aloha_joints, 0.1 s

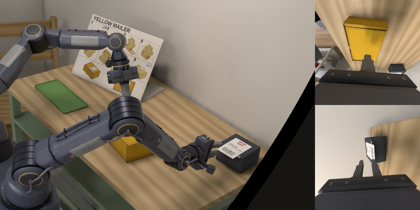R joints 29 43 6 92 -45 -32 -81, 687 -366 117, 96 11 -28, -28 -1 -96, 24. L joints 13 60 62 67 -44 78 -55, 564 11 168, -5 -43 -90, 99 -11 0, 0. Torso joints 463. Base. Camera -441 -1342 1161, 56 65 -51, 78 -62 7
[0.225, 1.041, 1.074, 1.166, -0.776, 1.359, -0.957, 0.00, 0.500, 0.742, 0.105, 1.600, -0.789, -0.558, -1.410, 0.22, 0.463, 0.000, 0.000, 0.000]

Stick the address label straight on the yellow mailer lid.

[0.226, 1.043, 1.073, 1.167, -0.777, 1.358, -0.958, 0.00, 0.515, 0.755, 0.113, 1.590, -0.796, -0.577, -1.438, 0.22, 0.463, 0.000, 0.000, 0.000]
